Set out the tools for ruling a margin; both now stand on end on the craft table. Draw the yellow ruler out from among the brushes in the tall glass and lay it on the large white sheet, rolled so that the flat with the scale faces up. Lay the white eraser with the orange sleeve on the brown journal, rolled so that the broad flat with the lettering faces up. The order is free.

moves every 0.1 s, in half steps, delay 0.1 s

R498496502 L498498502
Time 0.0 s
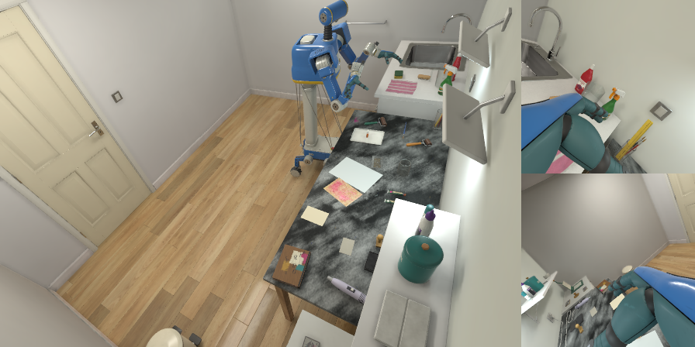C545 R615735636531529410405510471096t515488623i521606624m504606625e602796705 L713757758524532408406485470096t515512623i521394624m504394625e666796854

B499497499
B496489496
B491477491
B486465487
B483455484
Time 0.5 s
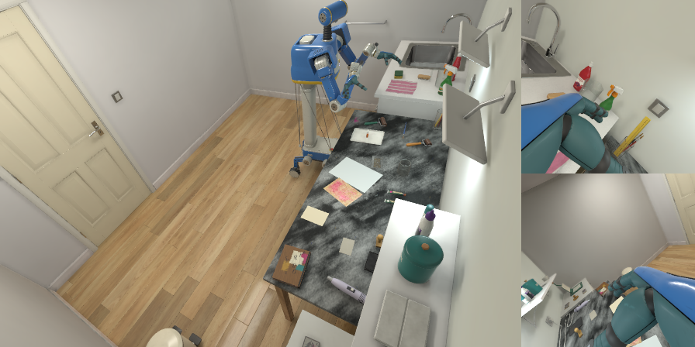C545 R610733633529529409404510472096t515488623i521606624m504606625e597796702 L710757754523532408405484471096t515512623i521394624m504394625e664796850

B480447480
B477440477
B475437476
B474436476
B474437476
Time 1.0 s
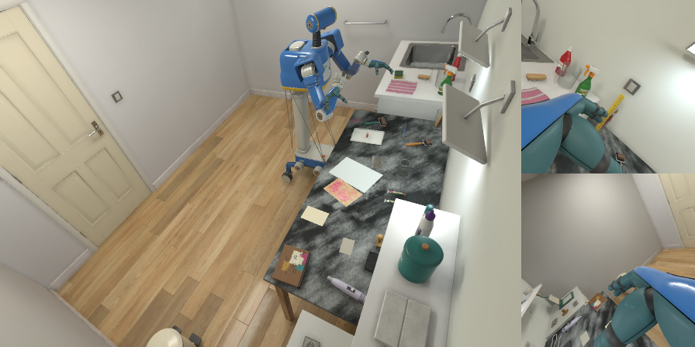C545 R572735607522530407403510480096t515488623i521606624m504606625e569796681 L682757721516532407403485479096t515512623i521394624m504394625e646796823

B475440477
L500496506 B478444478
B481452481
B485461485
B489472489
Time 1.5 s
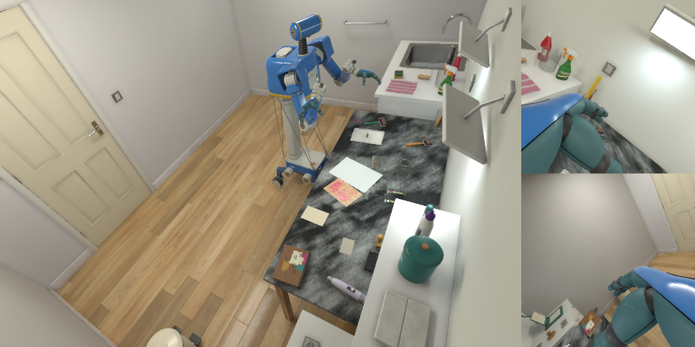C545 R535735588516530406401511487096t515488623i521606624m504606625e537796661 L652756692509532406402485486096t515512623i521394624m504394625e624796797

B494483493
B500494496
B511498494
R509494509 B525498487
B540496479
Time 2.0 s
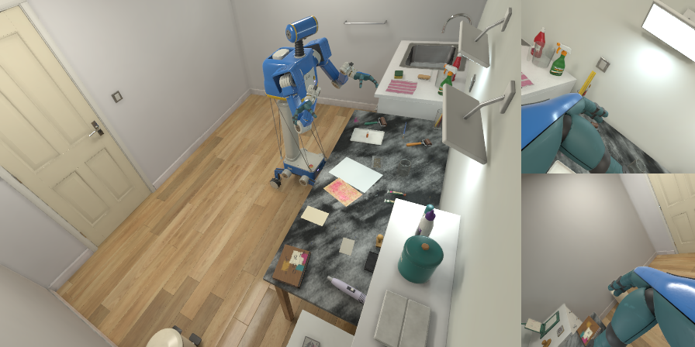C545 R527734585513529405401511489096t515488623i521606624m504606625e529796655 L648756686506532405402485488096t515512623i521394624m504394625e619796790

B552494472
B561492468
B564491467
B562493468
B554494471
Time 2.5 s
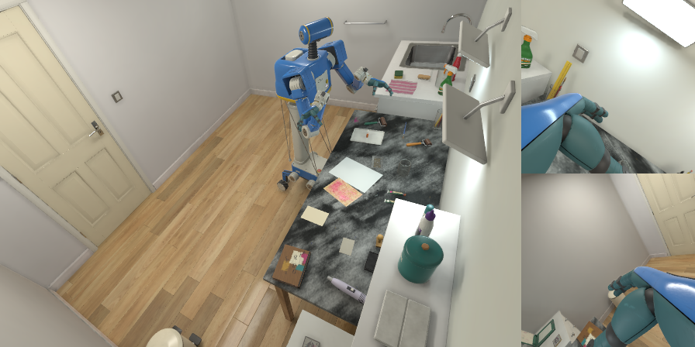C545 R532735564503530405401510500096t515488623i521606624m504606625e538796637 L662757653496532405401485499096t515512623i521394624m504394625e642796762

B545496475
B531497483
B517499491
hold
hold
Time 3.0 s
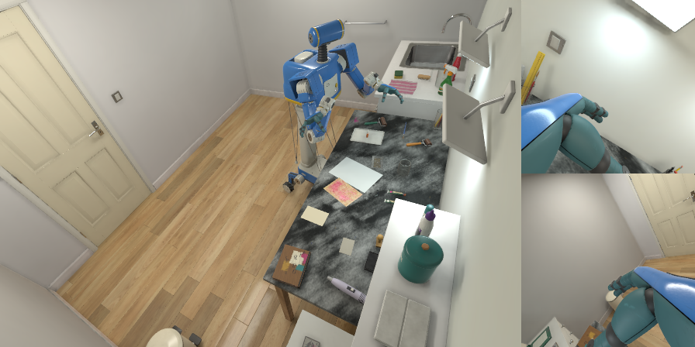C545 R533735553497530405401510506096t515488623i521606624m504606625e545796623 L669757632490532406401485505096t515512623i521394624m504394625e658796740

hold
hold
hold
hold
hold
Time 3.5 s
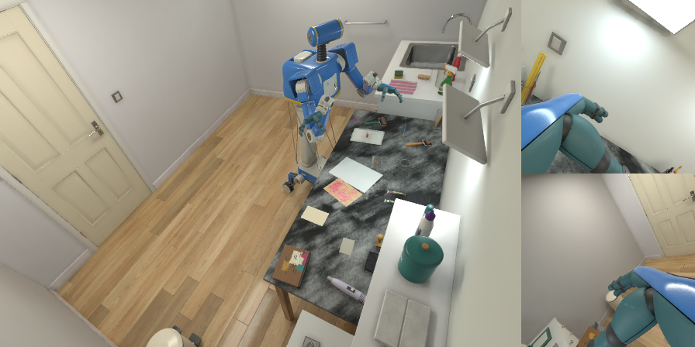C545 R533735554497529404401510506096t515488623i521606624m504606625e545796624 L668757634490532406401485505096t515512623i521394624m504394625e658796740

hold
hold
hold
hold
Li499500500m500510500
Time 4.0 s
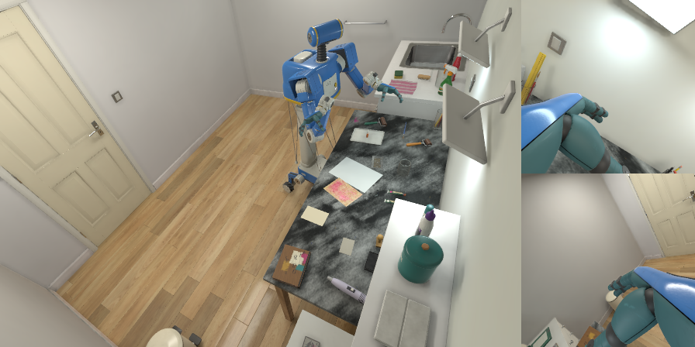C545 R532735554497529404401510506096t515488623i521606624m504606625e545796624 L668757634490532406401485505096t515512623i521394624m504394625e658796740

Li497500500m500534493
Li495500500m501555471
Li495500500m502550457
Lm502528461
hold
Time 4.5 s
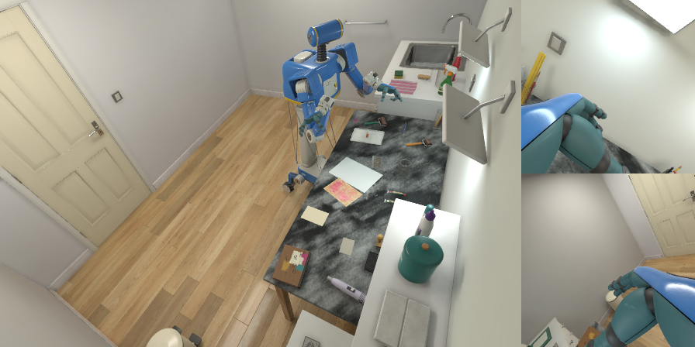C545 R533735554497529404401510506096t515488623i521606624m504606625e545796624 L668757634490532406401485505074t515512623i516395624m505452592e658796740

Lm500502492
Lm500501494
hold
hold
hold
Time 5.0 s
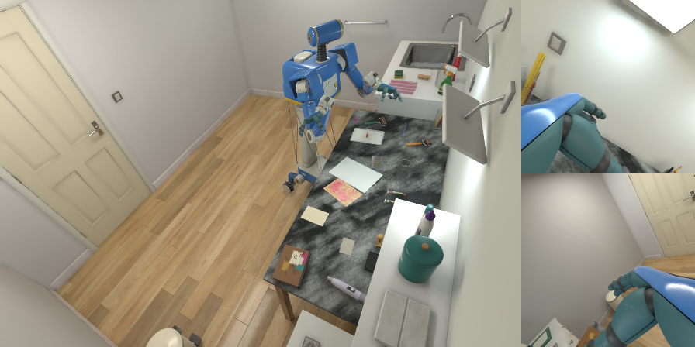C545 R533735554497529404401510506096t515488623i521606624m504606625e545796624 L668757634490532406401485505072t515512623i515395624m506457575e658796740

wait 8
L523502512502492500500t500492502i500514502
L550506524506482502500t500488502i500517502
L577510538508474501500t500488501i500515501e511494515
L592512543510468501500t500489500i500511500e515490517
L602516548512466501500t500491500i500509500e515490515
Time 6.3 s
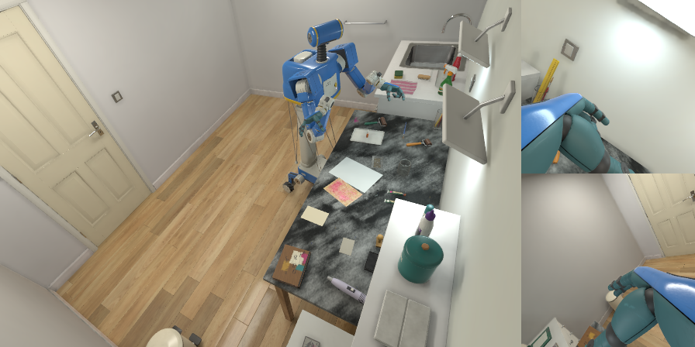C545 R532735554497529404401510506096t515488623i521606624m504606625e545796624 L679758639502536407402484492051t515500625i515411626m506457574e658795741

L602514546510464501500t500490500i500504500e515490509
L602514546510464501500t500494500i500499500e517490507
L602512546512464501500t500493500i500508500m500500499e518486503
L600514546512464501500t500499500i500503500m500499500e520486498
L600514544512464501500t500497500e522484496
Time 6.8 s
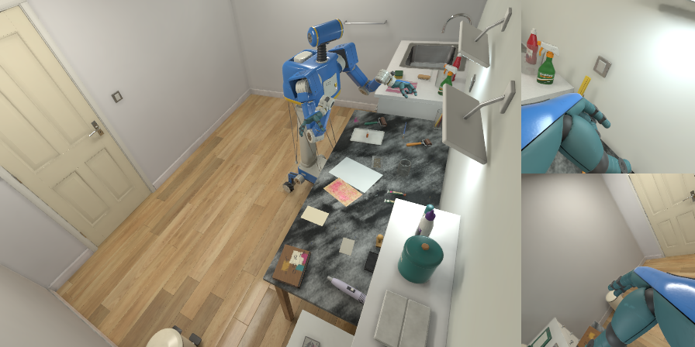C545 R533735554497529404401510506096t515488623i521606624m504606625e545796624 L706763650528545415409485462036t515489625i515420626m506457574e662792744

L600514544510464501500t500494499i500505499e522482494
L602514544510464501500t500498500i500499500e523480490
L602516544512464501500m500501500e525480488
L602514544512464501500t500502500e527478484
L602512542512466501500e526474480
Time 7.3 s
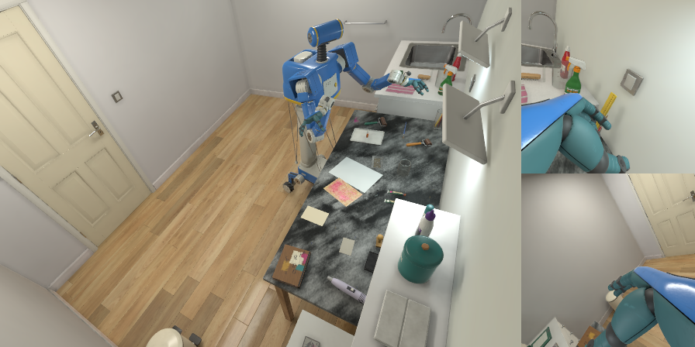C545 R533735554497529404401510506096t515488623i521606624m504606625e545796624 L733768661552553433425489434033t515486625i515421626m506456574e668788743

L602514542510466501500e528472476
L600514542510464501500e528468474
L602514544512464501500e529464468
L602514542512464501500e531460463
L600516540510466501500
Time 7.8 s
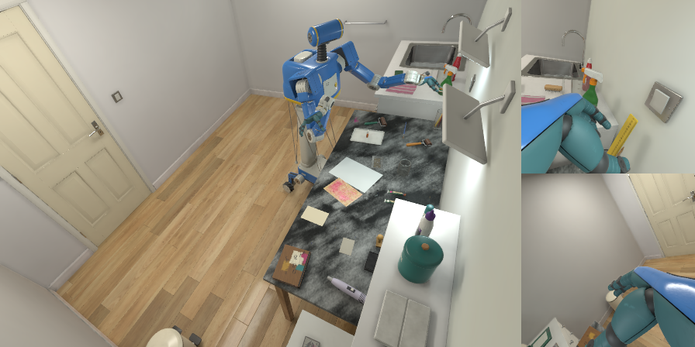C545 R533735554497529404401510506096t515488623i521606624m504606625e545796624 L759772673567560456448496414034t515487624i515420626m506457574e675781737

L585512535508470501500
L566508527508478501500
L538502517506486500500
hold
hold
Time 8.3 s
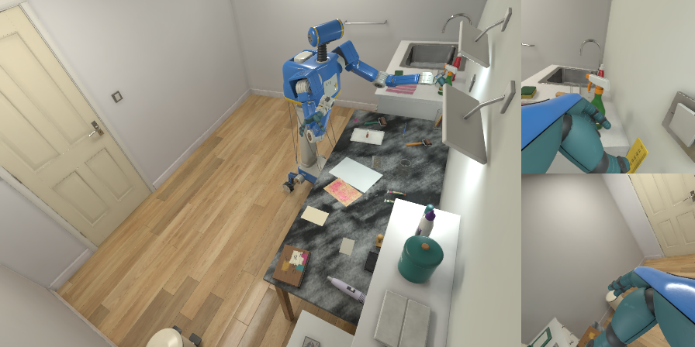C545 R533735554497529404401510506096t515488623i521606624m504606625e545796623 L777776680574563475467502406034t515487624i515420626m506457574e681772729

hold
hold
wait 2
L496494500
hold
hold
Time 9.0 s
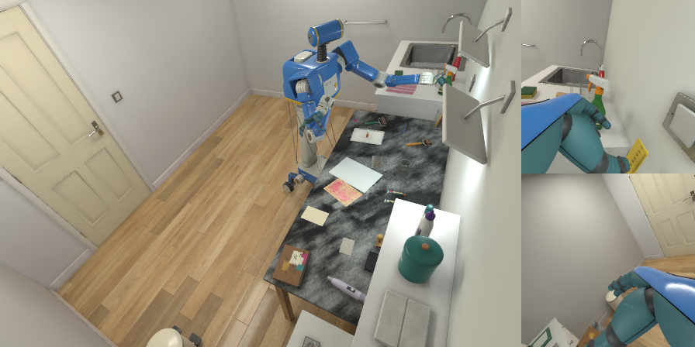C545 R533735554497529404401510506096t515488623i521606624m504606625e545796624 L777775680574562475467502406034t515487624i515420626m506457574e681772728

hold
L514508497498502500500t500498500i500501500
L529520492498504500500t500494499i500506499m500500499
L543532488498504502500t500499500i500501500m500499500
L549538486500504502500t500493499i500507499m500500499
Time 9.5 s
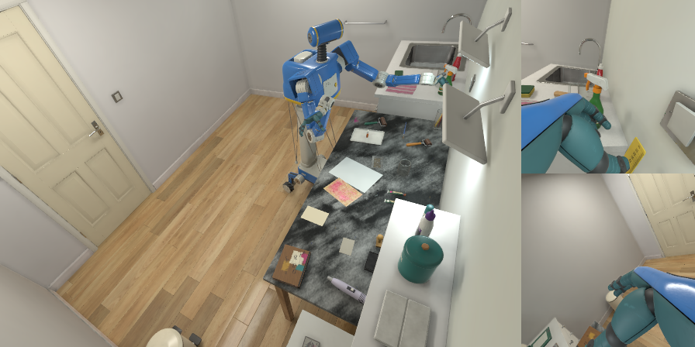C545 R533735554497529404401510506096t515488623i521606624m504606625e545796624 L779777679574562473465501406031t515485624i515422626m506457574e681771727

L547538486t500500501i500499500m500500501
L541534487500502500500
L531524489
L523516492t500501500
L512508495
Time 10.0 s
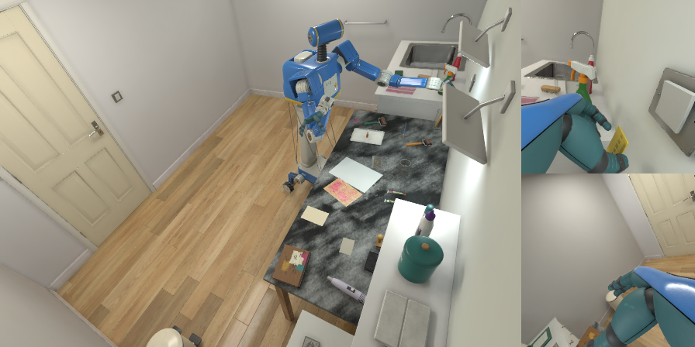C545 R533735554497529404401510506096t515488623i521606624m504606625e545796624 L791786675572563472464501407029t515483625i515423625m506457575e683764719

hold
hold
hold
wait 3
L496496504
hold
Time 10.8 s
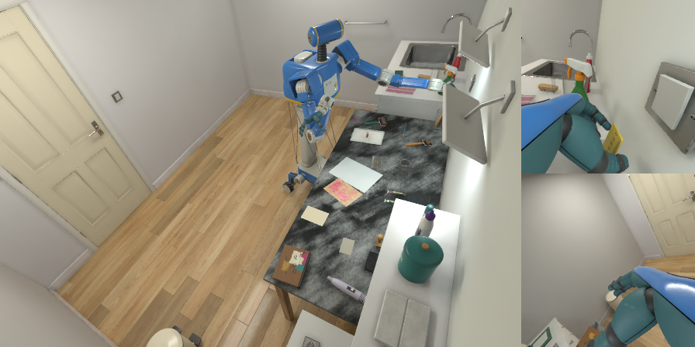C545 R533735554497529404401510506096t515488623i521606624m504606625e545796624 L792788674572563472463500407029t515484625i515423625m506457575e683762717

hold
L498496502
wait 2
Lt500494500i500504500
hold
Li500504500
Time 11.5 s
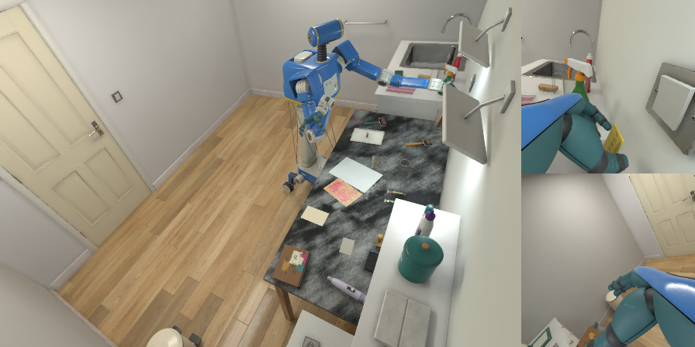C545 R533735554497529404401510506096t515488623i521606624m504606625e545796624 L792788675572563472463500407026t515481625i515424625m506457575e683763717

Lt500495500i500504500
Lt500495500i500504500
Li500504500
Lt500495500i500504500
Lt500493498i500506499m500500499
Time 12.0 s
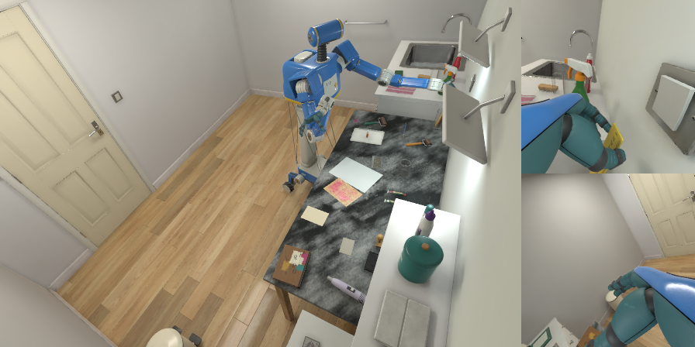C545 R533735554497529404401510506096t515488623i521606624m504606625e545796624 L792788675572563472463500407018t515475625i515429625m506457575e683763717

Lt501486496i502514497m500500497
Lt502480493i503521494
Lt502481494m500500497
Lt502480494i502521493m500500497
Li502521494m500500497
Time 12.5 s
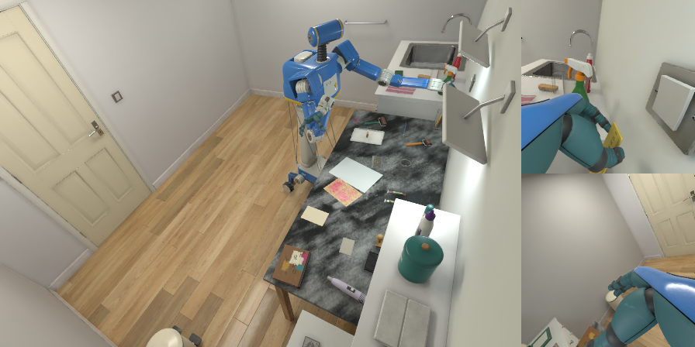C545 R533735554497529404401510506096t515488623i521606624m504606625e545796624 L792788675572563472463500407015t515473624i516430625m506457571e683763717

Lm500500497
hold
L496494502m500500497
L492476505498500496500
L487454507496500494500m500500497
L479430512495500490500
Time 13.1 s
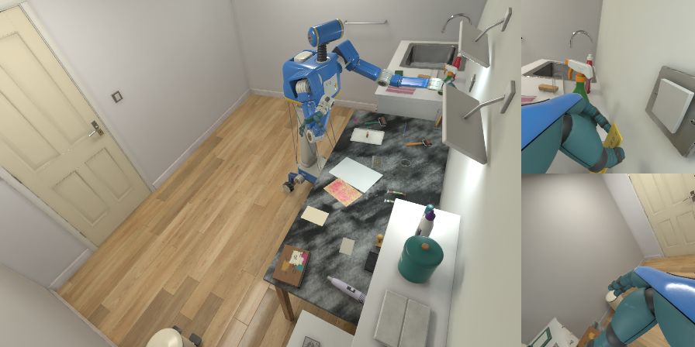C545 R533735554497529404401510506096t515488623i521606624m504606625e545796624 L792785675573562471463500407015t515473624i516430625m506457566e683763718

L475416512495500488500m500499498e507506534
L473410514495500486500
L475408512495500486500
L475410512495500488500m500499499
L475408510495500488500
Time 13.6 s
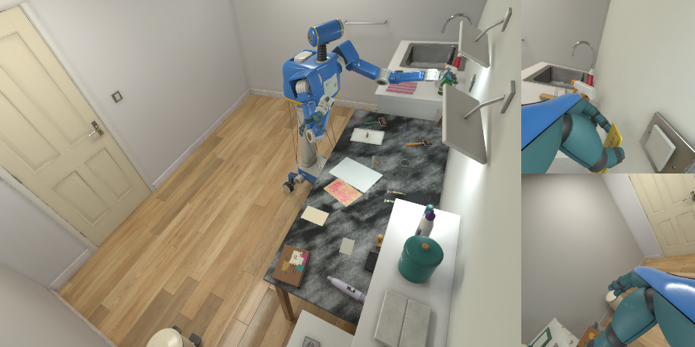C545 R533734554497529404401510506096t515488623i521606624m504606625e545796624 L786765677579553469463500407016t515473624i516430625m506456564e684766726

L471408512495500488500
L469404515495500488500
L463398517e513478511
L455398516500502498500e517472509
L439412509504512502500
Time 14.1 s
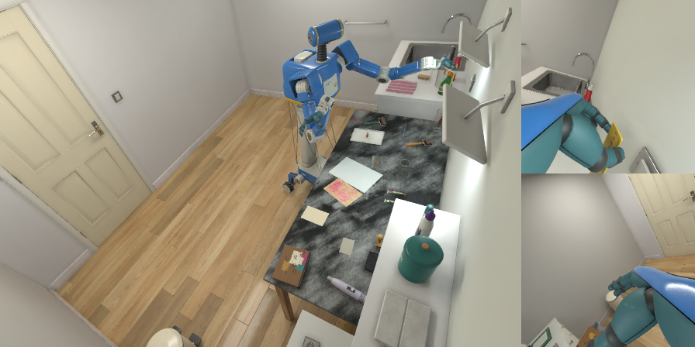C545 R533735554497529404401510506096t515488623i521606624m504606625e545796624 L779741681583545467463500407016t515473624i516430625m506455563e686764730

L424442500506522504500
L419476491508532505500
L422506482510536505500
L426522478510538505500e485532537
L428528476511540507500e485530537
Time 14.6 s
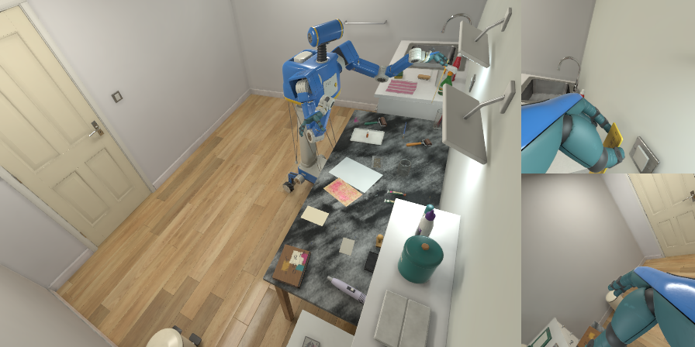C545 R533735554497529404401510506096t515488623i521606624m504606625e545796623 L760733678572551452443504418016t515473624i516430625m506455563e686765736

L428528478511540507500e485528535
L428528478511540507500e482528530
L426528476511538507500e482526528
L426526474511538507500e484522523
L428526476511538507500e486520521
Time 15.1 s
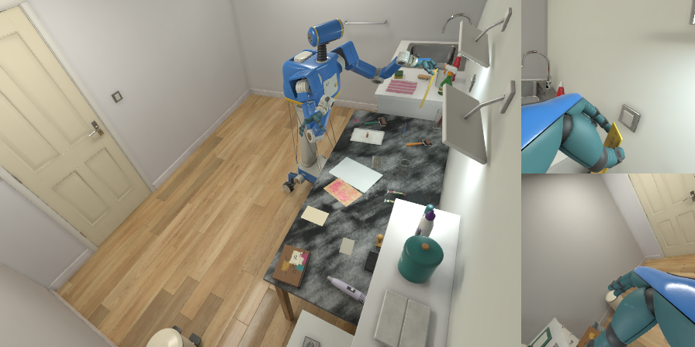C545 R533734554497529404401510506096t515488623i521606624m504606625e545796624 L742741671550560437419506442016t515473624i516430625m506455563e682772744

L428526476511540507500e486520521
L428528476511540507500e486518519
L428528474511540507500e487514515
L428528474511540507500e489514513
L428526474511540507500e491512509
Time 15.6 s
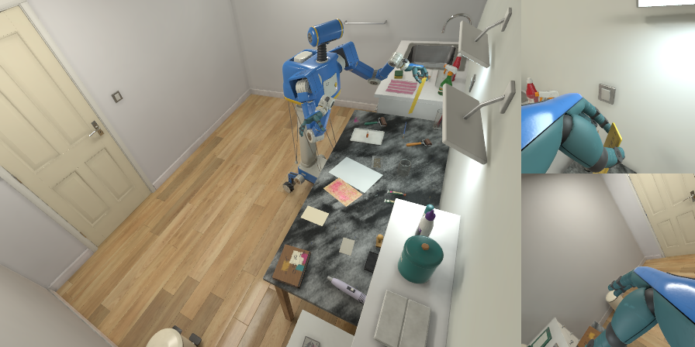C545 R533734554497529404401510506096t515488623i521606624m504606625e545796624 L723749664523568430404505473016t515473624i516430625m506455563e678777749

L428526474511538507500e491510507
L430526474511538507500e492508505
L438524477508534505500
L453516484506526504500
L471508490504514504500
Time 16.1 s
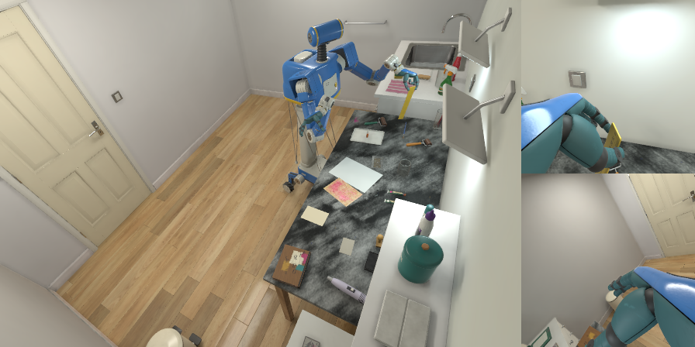C545 R533735554497529404401510506096t515488623i521606624m504606625e545796624 L706757658498574433400501504016t515473624i516430625m506455563e676779751

L488500497500506502500
hold
hold
hold
B499496501
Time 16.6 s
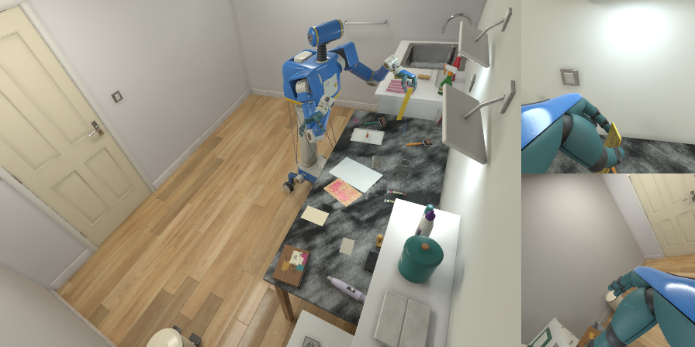C545 R533735554497529404401510506096t515488623i521606624m504606625e545796624 L703757657494575434400500509016t515473624i516430625m506455563e676780751

B498490503
B496481505
B494473507
L487494493t503480495 B492465509
B491459511
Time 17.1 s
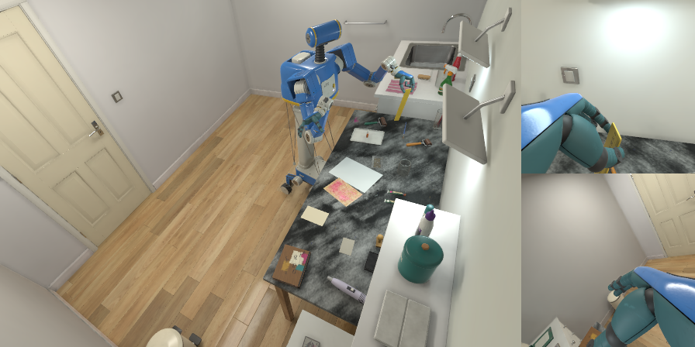C545 R529734550498529404401510505096t515488623i521606624m504606625e540796620 L698758655495575434400500507016t515473624i516430625m506455563e669780749

B490453512
B488447514
B487442516
B486436517
B486432518
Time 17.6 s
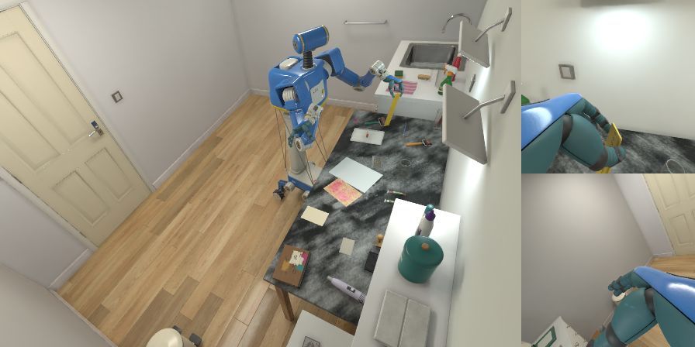C545 R514734533503529404401510500096t515488623i521606624m504606625e523796605 L678758647499575434400500502016t516473625i516430625m506455563e647780740

B485430519
B484427520
B484426519
B485426519
B485425520
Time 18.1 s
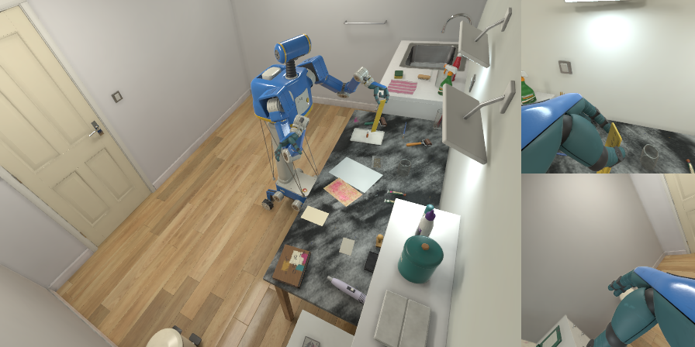C545 R495735509509529405401510493096t515488623i521606624m504606625e501796582 L651757633503575434400500495016t516473625i516430625m506455563e615780725

B484426520
B484429519
B486432518
B487435517
B487439516
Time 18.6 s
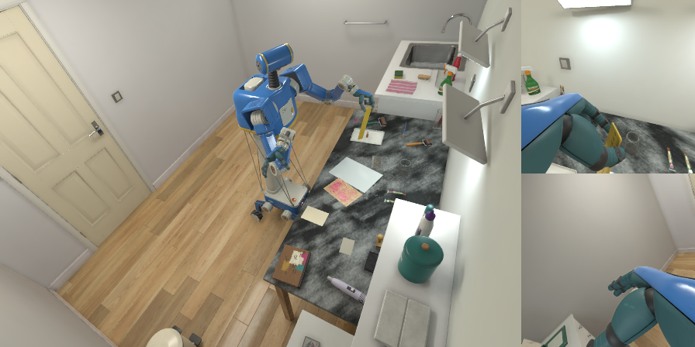C545 R478735484516529406401511486096t515488623i521606624m504606625e479796557 L625757618508575434401500488016t516473625i516430625m506455563e583780707

B488446514
B489451513
L503498508500500500500 B491457512
B492464510
B494472507
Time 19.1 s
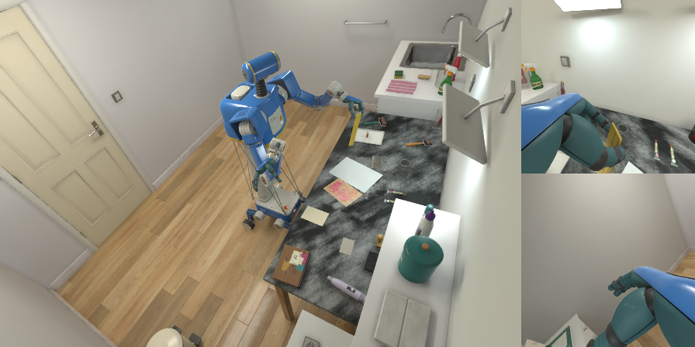C545 R468735465521530407402511482096t515488623i521606624m504606625e464796537 L608757606511575435401500484016t516473625i516430625m506455563e560780693

L502500506 B495480505
B497488503
hold
hold
hold
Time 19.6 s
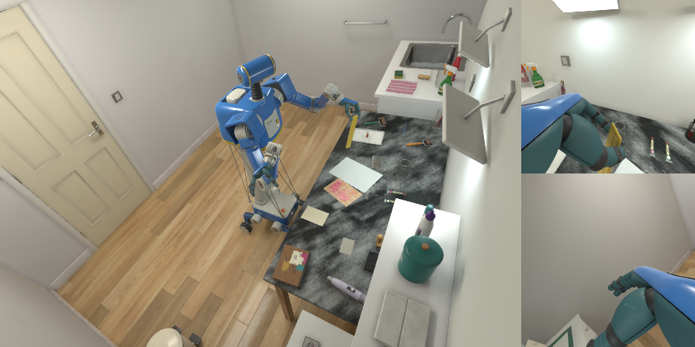C545 R465735459522530407403511480096t515488623i521606624m504606625e459796530 L603757603512575435402500482016t516473625i516430625m506455563e552780688

hold
hold
hold
L494522496504500500500
L496550496508500501500
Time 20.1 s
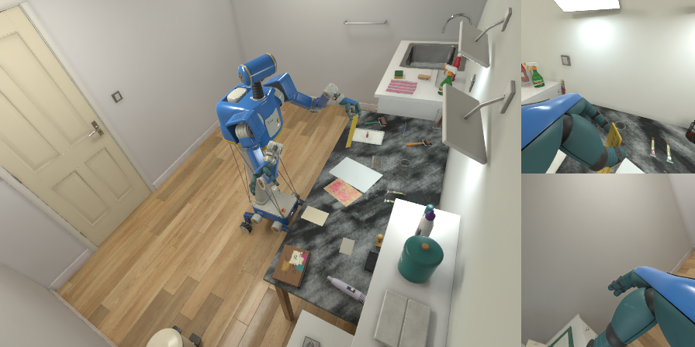C545 R465735460522529407402510481096t515488623i521606624m504606625e459796531 L604758604512575435402500482016t516473625i516430625m506455563e553780688

L496582496512500503500t501480494
L496596494514498503500
L493604491516498503500
L495598486516500503500
L500588476516500503500e491512489
